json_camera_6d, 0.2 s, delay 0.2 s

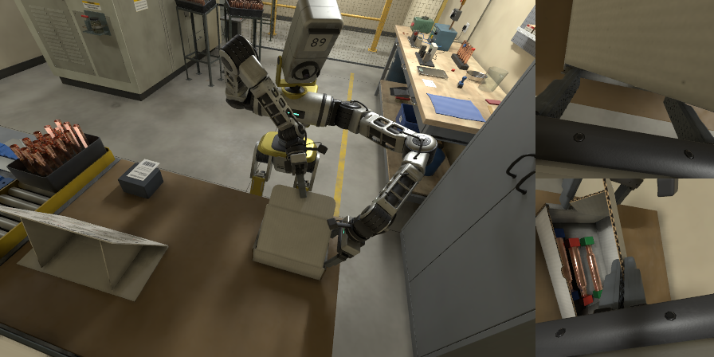R 112 50 797, 13 98 -17, -9 -16 -98, 2. L 204 229 814, -40 59 71, 26 -66 70, 98. Base. Camera 1630, 7 -71 -70
{"right": {"position": [0.112, 0.050, 0.797], "rotation": [0.988, -0.139, -0.072, -0.094, -0.160, -0.983], "gripper": 0.002}, "left": {"position": [0.204, 0.229, 0.814], "rotation": [-0.880, -0.462, -0.109, 0.263, -0.665, 0.699], "gripper": 0.098}, "base": [0.000, 0.000, 0.000]}

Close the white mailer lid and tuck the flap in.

{"right": {"position": [0.112, 0.064, 0.811], "rotation": [0.993, -0.060, 0.100, 0.043, -0.610, -0.792], "gripper": 0.000}, "left": {"position": [0.203, 0.241, 0.826], "rotation": [-0.882, -0.458, -0.107, 0.261, -0.666, 0.699], "gripper": 0.098}, "base": [0.000, 0.000, 0.000]}
